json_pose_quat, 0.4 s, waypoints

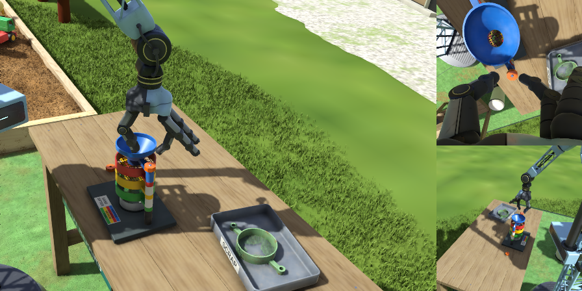R 467 370 1030, 1 0 -100, 82 57 1, 40, tips 0 -33 176, 30 124 158, 0 31 178, -30 125 157. Base. Camera 1096 -392 1652, -41 75 -52, 83 54 12
{"arm": {"position": [0.467, 0.370, 1.030], "rotation": [0.004, 0.466, 0.885, 0.002], "gripper": 0.040, "thumb": [0.000, -0.033, 0.176], "index": [0.030, 0.124, 0.158], "middle": [0.000, 0.031, 0.178], "ring": [-0.030, 0.125, 0.157]}, "base": [0.000, 0.000, 0.000]}

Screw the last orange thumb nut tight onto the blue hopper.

{"arm": {"position": [0.390, 0.406, 1.030], "rotation": [0.002, 0.260, 0.966, 0.001], "thumb": [0.000, -0.034, 0.176], "index": [0.030, 0.125, 0.156], "middle": [0.000, 0.030, 0.178]}}
